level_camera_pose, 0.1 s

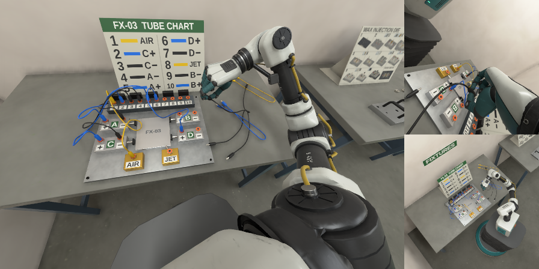R 36 317 353, -43 90 -5, -74 -39 -54, 2, tips 19 35 107, 19 57 108, 6 45 62, -10 43 56, -22 42 51. Base. Head -27 48. Camera 487, 6 84 55, 100 -7 0
R509579338457590495426461446002t500500500i500500500m500500500r500500500l500500500 B500500500 E500500

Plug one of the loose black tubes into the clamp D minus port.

R507581336462591485415459467000t501507497i501493496m500500501l501499501
